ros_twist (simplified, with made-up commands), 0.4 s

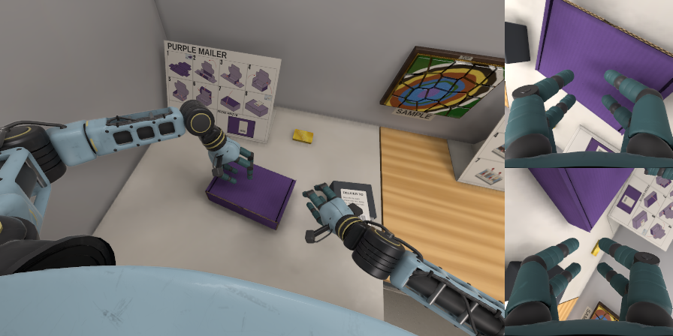R 392 -92 959, 67 43 -60, 38 49 78, 22, tips 18 -19 131, 19 19 131, -19 19 131, -19 -19 131. L 425 123 950, -4 -45 -89, -23 87 -43, 36, tips 19 26 131, 19 -26 131, -19 -26 131, -19 26 131. Base. Head 13 59. Camera 119 16 1514, 50 12 -86, 23 -97 0

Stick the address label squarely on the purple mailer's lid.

right_twist: {linear: {x: -0.103, y: -0.223, z: -0.073}, angular: {x: 0.53, y: -0.56, z: -0.82}}
right_gripper: {position: 0.024}
right_thumb: {thumb_x: 0.000, thumb_y: 0.000, thumb_z: 0.000}
right_index: {index_x: 0.000, index_y: 0.000, index_z: 0.000}
right_middle: {middle_x: 0.000, middle_y: 0.000, middle_z: 0.000}
right_ring: {ring_x: 0.000, ring_y: 0.000, ring_z: 0.000}
left_twist: {linear: {x: 0.055, y: 0.018, z: 0.018}, angular: {x: -0.39, y: -0.22, z: -1.04}}
left_gripper: {position: 0.036}
left_thumb: {thumb_x: 0.000, thumb_y: 0.000, thumb_z: 0.000}
left_index: {index_x: 0.000, index_y: 0.000, index_z: 0.000}
left_middle: {middle_x: 0.000, middle_y: 0.000, middle_z: 0.000}
left_ring: {ring_x: 0.000, ring_y: 0.000, ring_z: 0.000}
cmd_vel: {linear: {x: 0.000, y: 0.000}, angular: {z: 0.000}}
head: {pan: 0.00, tilt: 0.00}
